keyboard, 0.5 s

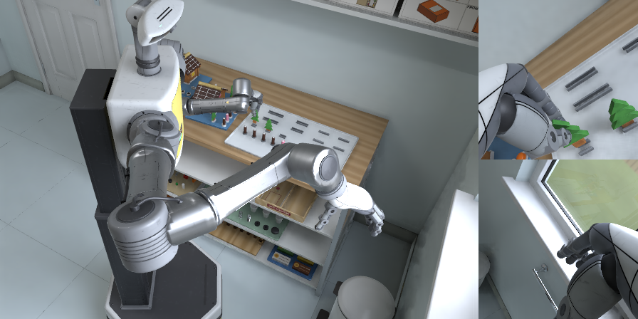R 274 770 604, 0 100 0, 100 0 3, 104, tips 9 -10 133, 25 112 135, 7 113 135, -11 113 131. L 119 1184 1558, 3 100 4, -46 5 -88, 0, tips 17 -42 134, 18 -60 135, 7 -47 76, -11 -43 68. Base. Camera 1265, 3 69 72, 100 -4 0

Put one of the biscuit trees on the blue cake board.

L> r4 s1 thumb 0 -1 0 index 0 2 -1 middle 0 0 -5 ring 0 -1 -6
